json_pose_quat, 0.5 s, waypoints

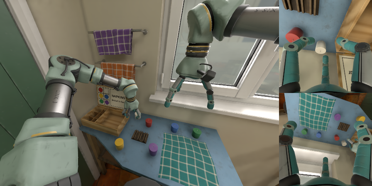R 446 81 368, 0 0 -100, 0 100 0, 142, tips 0 -82 147, 71 41 147, -71 41 147. L 497 379 108, 19 10 -98, -82 57 -11, 61, tips 0 39 147, 33 -19 147, -33 -19 147. Base. Head 34 28. Camera 101 54 551, 73 49 -47, 56 -83 0
{"right": {"position": [0.446, 0.081, 0.368], "rotation": [0.001, -0.001, -1.000, 0.001], "gripper": 0.142, "thumb": [0.000, -0.082, 0.147], "index": [0.071, 0.041, 0.147], "middle": [-0.071, 0.041, 0.147]}, "left": {"position": [0.497, 0.379, 0.108], "rotation": [0.108, -0.466, 0.878, -0.003], "gripper": 0.061, "thumb": [0.000, 0.039, 0.147], "index": [0.033, -0.019, 0.147], "middle": [-0.033, -0.019, 0.147]}, "base": [0.000, 0.000, 0.000], "head": [0.593, 0.486]}

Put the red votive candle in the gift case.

{"right": {"rotation": [0.001, -0.001, -1.000, 0.000]}, "left": {"position": [0.558, 0.286, 0.078], "rotation": [0.110, -0.384, 0.917, -0.018], "gripper": 0.064, "thumb": [0.000, 0.040, 0.147], "index": [0.034, -0.020, 0.147], "middle": [-0.035, -0.020, 0.147]}}
